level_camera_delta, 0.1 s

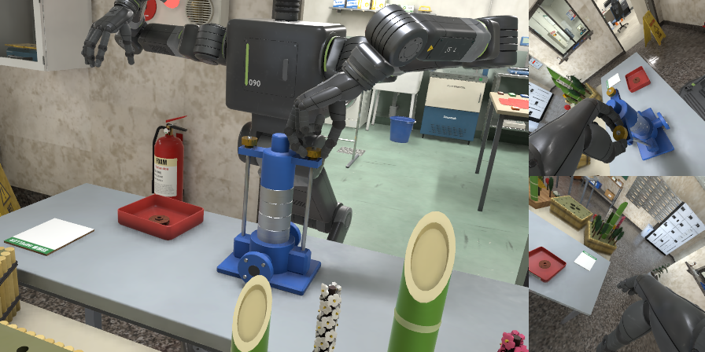R -376 132 1249, 0 100 0, -50 0 -87, 96, tips 15 -12 123, 21 106 124, 4 106 125, -13 107 122, -28 104 102. L 101 205 782, 0 100 0, 97 0 -25, 19, tips 16 -31 124, 23 -65 125, 6 -64 125, -10 -40 63, -21 -39 57. Base. Camera 455, 2 31 95, 100 -7 0

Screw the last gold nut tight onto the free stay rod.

R500500500t500500500 L499500500500524500484t503467485i498516494m500516492r500500497l501499498 B500500500
